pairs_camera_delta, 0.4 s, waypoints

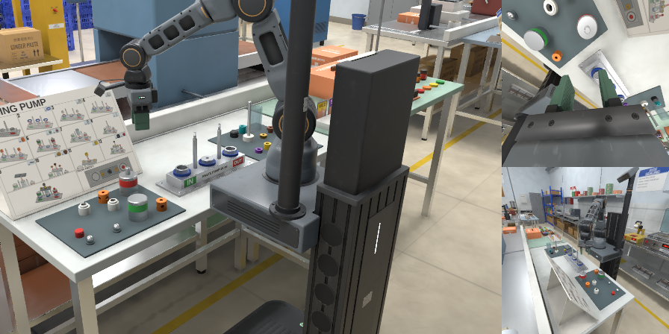R -303 -123 1435, -3 90 43, -35 -42 84, 42. Base. Camera 730, 4 -90 -43

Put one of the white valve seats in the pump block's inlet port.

position x=-103 y=+116 z=-46 rotation rx=-0.8 ry=+4.7 rz=+2.4 | base forward=+0 left=+0 turn_left=+0.0
